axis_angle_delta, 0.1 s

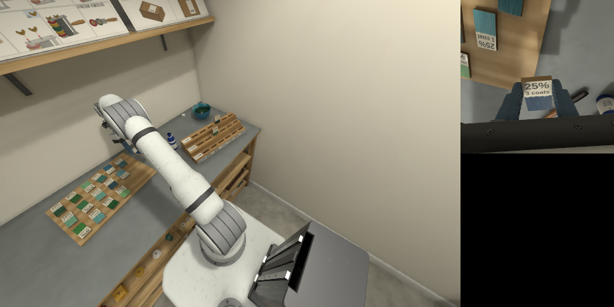R 708 -72 961, -25 6 -97, 38 -91 -16, 39. Base. Camera -32 86 1574, 37 -53 -76, -82 -57 0

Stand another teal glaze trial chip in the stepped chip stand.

position: -2.6 -6.4 3.7; rotation: 0.87 -0.41 -0.29 12.6; gripper: 3.0
base: 0.0 0.0 0.0
